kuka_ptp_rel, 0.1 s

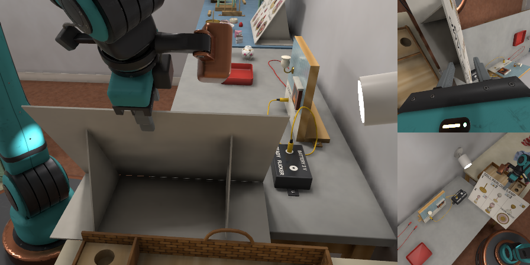R joints 40 -10 108 23 101 -39, 444 -210 266, 1 49 -87, 1 87 49, 45. Camera 551 -657 515, -6 84 -54, 100 7 0

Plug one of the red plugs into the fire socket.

PTP_REL {A1 -2.14, A2 -0.78, A3 -1.08, A4 -1.18, A5 -1.59, A6 3.90}
GRIP(42.1)
